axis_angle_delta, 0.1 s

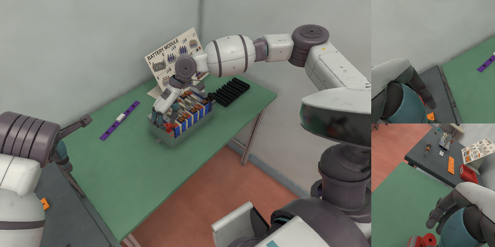R 678 107 167, 1 1 -100, -14 99 1, 31, tips 21 32 154, 34 83 155, 9 84 154. L 540 480 348, 1 0 -100, -93 -36 0, 11, tips 22 -36 153, 23 -81 155, 9 -54 93. Base. Camera 102 331 850, 58 -32 -75, -50 -87 -2

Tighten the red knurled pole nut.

right position: 0.1 0.0 -0.1; rotation: -0.02 0.01 1.00 21.5; thumb: 0.0 0.0 0.0
left position: 0.1 0.0 0.0; rotation: -0.06 0.98 -0.21 0.1; gripper: 1.1; thumb: 0.0 0.0 0.0; index: 0.0 0.0 0.0; middle: 0.0 0.0 0.0
base: 0.0 0.0 0.0
